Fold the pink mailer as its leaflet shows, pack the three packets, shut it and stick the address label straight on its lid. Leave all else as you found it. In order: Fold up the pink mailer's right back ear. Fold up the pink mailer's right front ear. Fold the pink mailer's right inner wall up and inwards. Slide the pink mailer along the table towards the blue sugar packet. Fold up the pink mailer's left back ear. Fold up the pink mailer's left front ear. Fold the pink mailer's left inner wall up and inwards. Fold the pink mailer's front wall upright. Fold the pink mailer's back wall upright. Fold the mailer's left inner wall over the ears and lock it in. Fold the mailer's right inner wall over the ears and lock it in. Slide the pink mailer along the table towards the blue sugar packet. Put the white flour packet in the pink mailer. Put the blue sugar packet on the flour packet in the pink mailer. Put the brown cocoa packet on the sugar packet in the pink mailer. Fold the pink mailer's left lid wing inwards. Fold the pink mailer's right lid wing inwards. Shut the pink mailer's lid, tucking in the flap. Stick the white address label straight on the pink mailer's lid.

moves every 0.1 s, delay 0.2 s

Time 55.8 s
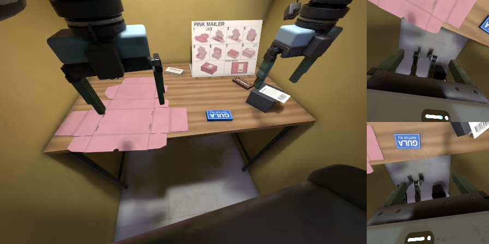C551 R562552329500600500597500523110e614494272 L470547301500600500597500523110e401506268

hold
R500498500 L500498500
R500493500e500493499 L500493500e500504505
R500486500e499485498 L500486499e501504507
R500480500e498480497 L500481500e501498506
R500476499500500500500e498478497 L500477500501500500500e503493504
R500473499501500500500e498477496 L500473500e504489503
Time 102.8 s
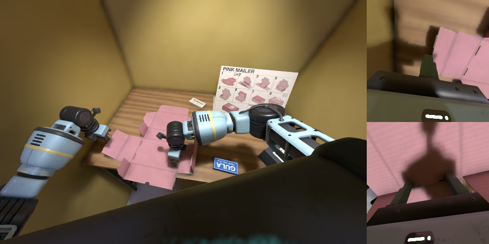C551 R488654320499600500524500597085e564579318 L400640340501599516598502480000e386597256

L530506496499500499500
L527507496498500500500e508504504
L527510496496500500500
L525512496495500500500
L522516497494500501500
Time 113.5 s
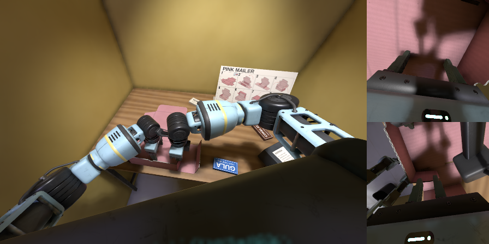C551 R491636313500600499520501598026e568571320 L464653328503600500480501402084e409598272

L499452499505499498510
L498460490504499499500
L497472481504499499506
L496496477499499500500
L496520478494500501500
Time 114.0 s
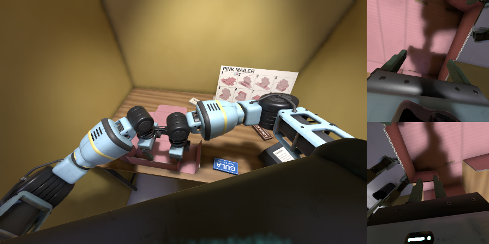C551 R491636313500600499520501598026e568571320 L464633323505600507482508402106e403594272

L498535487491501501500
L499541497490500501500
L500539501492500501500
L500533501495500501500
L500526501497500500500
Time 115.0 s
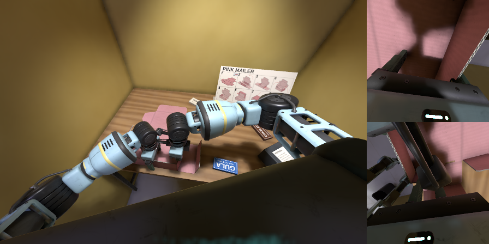C551 R491636314500600499520501598026e567571321 L463653319503600497483498402093e404601267

R502481516507499499500 L499516500
R504484524506499499519
R506493534504499499500
R506499542503499499512
R507502547503500499500e504491501
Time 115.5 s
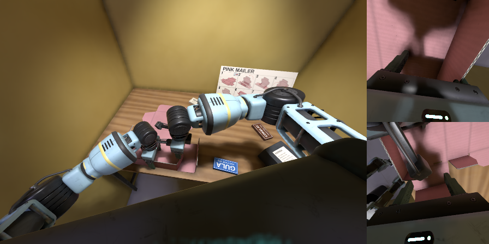C551 R493629322502599510518490598076e569566322 L463653319503600498483498402090e404601268

R507503547504500499512
R507503547504500500500
R507503543503500500500
R504502528
R501501511
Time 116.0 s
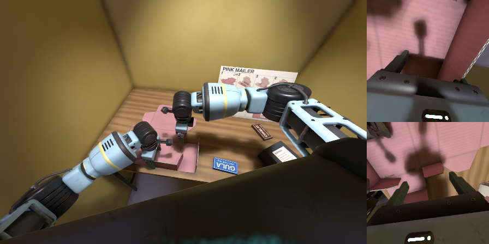C551 R497630346503599516517484597100e570563322 L463654319503600498483498402090e404601267

hold
hold
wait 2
R500503503
hold
hold
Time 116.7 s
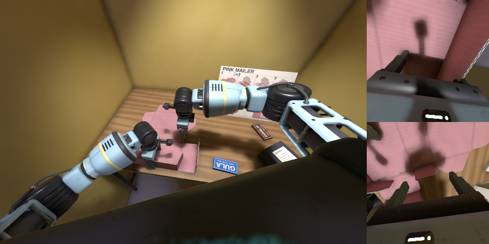C551 R498630350503598517517483597100e570563322 L463654319503600498483498402090e404601267

hold
R499519501495500501500
R499537500491500501500
R500544499489500501500
R499539498489500502500e491518496
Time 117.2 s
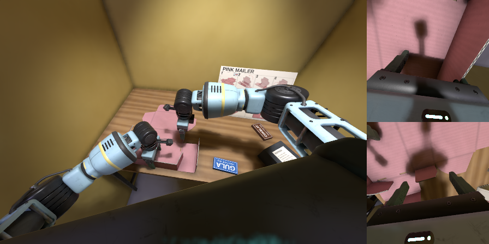C551 R498635350502599513517487598100e570564322 L463654319503600498483498402090e404601268

R498526495493500502500
R498511492
R498498490499500500500
R499491490
R497488487
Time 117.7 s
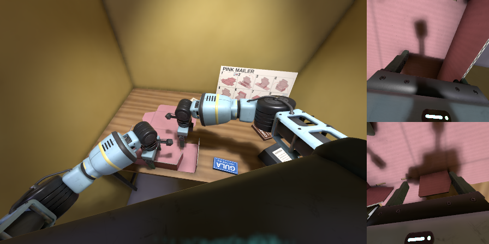C551 R497648346500600501517499598101e567573320 L463654319503600498483498402090e404601267

R496488484
R496486480497499500500
R495485476495499501500
R495487474493499501500
R495491473493499500500
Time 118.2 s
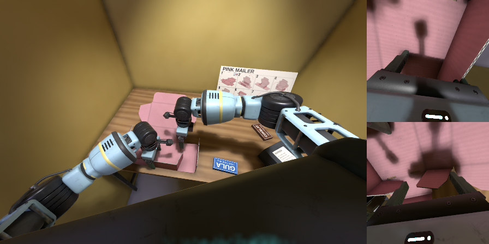C551 R496640340500600502518498598102e569569321 L463654319503600498483498402090e404601267

R495497472
R495502472497499500488e500501500
R497506476499500500500
R497509481500500500480
R498511489500500499500
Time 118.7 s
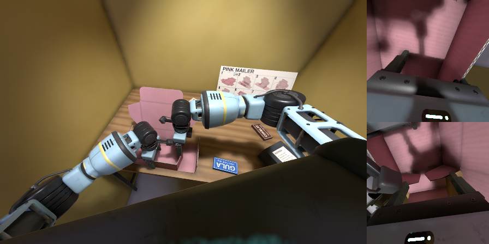C551 R494635327500600499517501599093e570568321 L463653319503600498483498402090e404601268

R499511494500499499500
R500511497499500500500
hold
hold
hold
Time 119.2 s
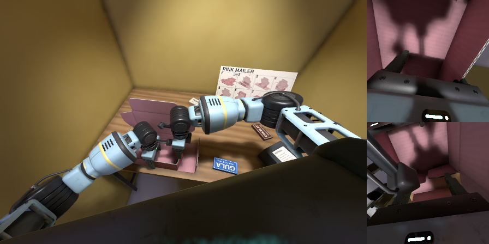C551 R493636323500600501517499599079e569569321 L463654319503600498483498402090e404601268

R500511498 L499512499494501501506
R500511500 L498495497495500500500
R499511502 L498474497498500499506
L496456500503500497500e484485503
R500511502500500500497 L494450501507499494503
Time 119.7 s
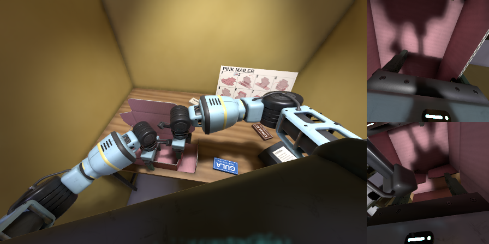C551 R493636322500600500517500599079e569569320 L462651317503600496483497402098e404601267

L489455503507494492500
L484460506505488490505
L477466510503478487500
L470472513500468484503
L468481514497464484500
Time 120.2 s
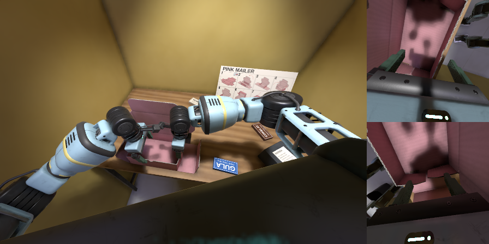C551 R493636322500600501517499599077e569569320 L457626319517598510497510401106e393595265

L469489515494463485500
L472498513490463488500
L475504511486463489500
L476508512484463490500
L476510512484463490500
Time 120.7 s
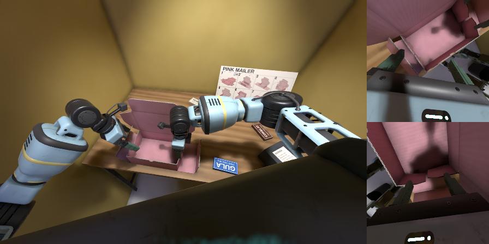C551 R493636322500600501517499599077e569569320 L441618326533593517562492422109e385596256

L476510512484463490500
L478509511485466491500
L487506507491479494500
L496503503497493498500
R500510501499500500500
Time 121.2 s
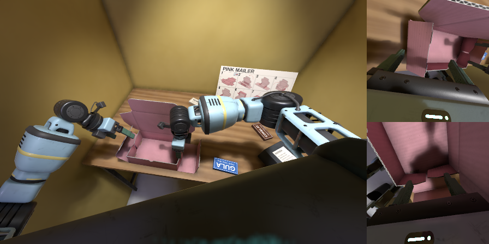C551 R493636322500600501517499599077e569569320 L428622332540591514591463482109e385598254

hold
L500505501
L501521501498501500500
L504538500496502500500
L508537499496502498500
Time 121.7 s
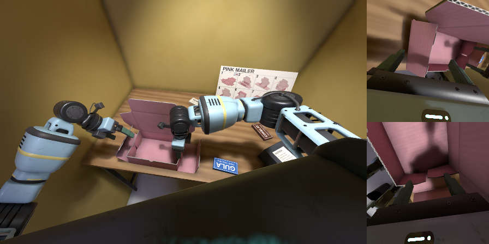C551 R493637322500600501517499599077e569569320 L428624332540591514591462484109e385598254

L511526499496501496500
L517507499498500494500
L523493497501500493492
L526489496501499492500
L526494497500499492473
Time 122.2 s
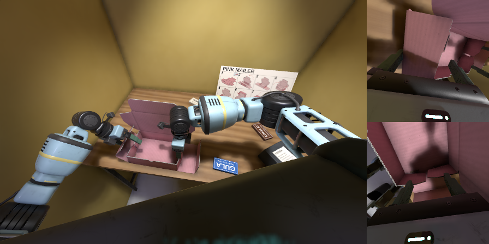C551 R493636322500600501517499599077e569569320 L435636331546588508588455485109e390603253

L514501502502498495500
L502506507505497499481
L500509508508497504500
L502511508509498509495
L502513507508498513500
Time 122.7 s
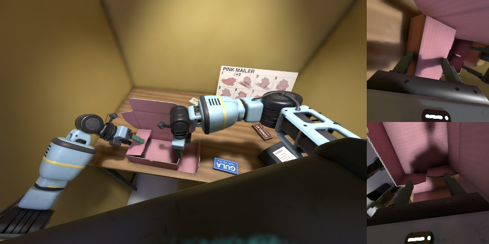C551 R493636323500600501517499598076e570569320 L442634331551585515586451485070e393606251

L503514507508498515495
L501516507509498515500
L501518507509499515492
L499519508510499515500
L499521508510499515485
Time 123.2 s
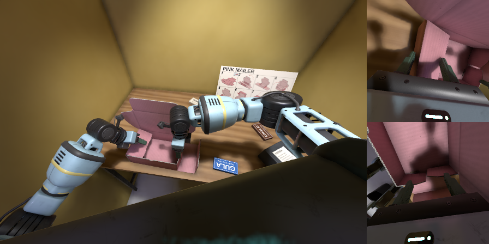C551 R492636323500600501517499598076e569569320 L441640334526591531596478483055e393608250

L495520508509500514500
L496519507507501511490
L492515506504500504490
L493512503501500497490
L493509503499499497490
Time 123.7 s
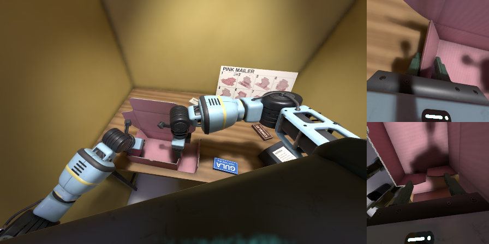C551 R493637323500600501517499598077e569569321 L439648338504588546598505482032e395610248

L494507502499499499490
L494505502500499500490
L495503502500499501491
L496503502500499501492
L497503502501499501493
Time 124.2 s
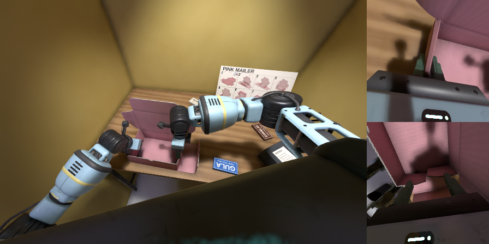C551 R492636323499600501517499598077e569569320 L437649338509588546598499482014e393610246

L498502501501499501494
L498502501501499501495
L499502501501499501495
L499502501501499501495
L499504501501499501507
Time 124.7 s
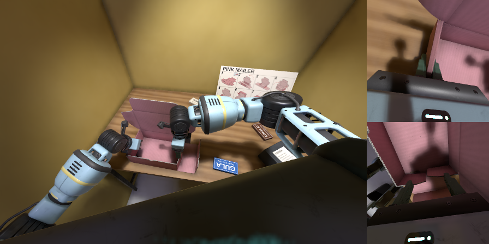C551 R492636323500600501517499598076e569569320 L437650338509589546598499482009e393610246

L500508501
L500513501
L500516501
L500519500500499501507
L500521500
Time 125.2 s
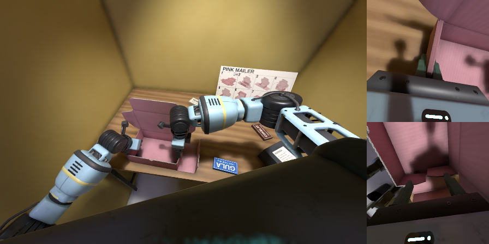C551 R492637323499600501517499598076e569569321 L437650339509588546598499482009e393610246

L500523500
hold
L500521501
hold
hold
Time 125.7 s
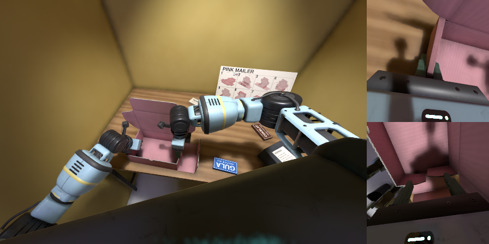C551 R492637323499600501517499598077e569569321 L436651338508589545598500482009e394610247

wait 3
L500520501501500500513
L499520501501500501500
L498520502502500504500
L498519502504500507500
L498519502504500508500
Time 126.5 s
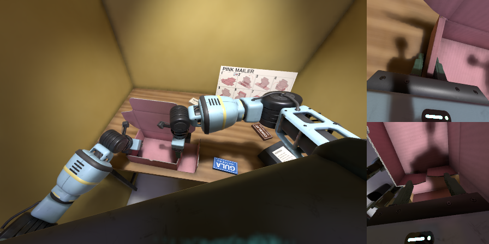C551 R492636323499600501517499598077e569569321 L436651338507589544598501482022e394610247

L499519502504499508500
hold
hold
hold
L498519502
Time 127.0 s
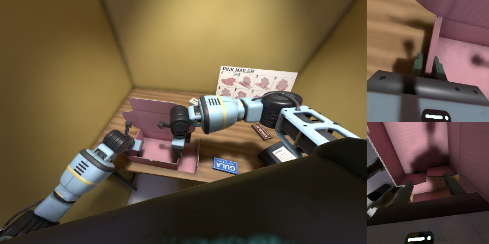C551 R492637323499600501517499598077e569569321 L436651338501589545598509480023e395610248

L499514502503497501500
L500508502503497500503
L500503502502498499500
L500499502502498498500
L500499502503498498500
hold
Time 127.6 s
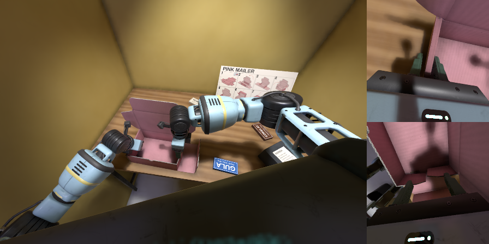C551 R492636323500600501517499598077e569569320 L436650338503589545598506481026e394610247

L499502501
hold
hold
hold
L500502501500500499491
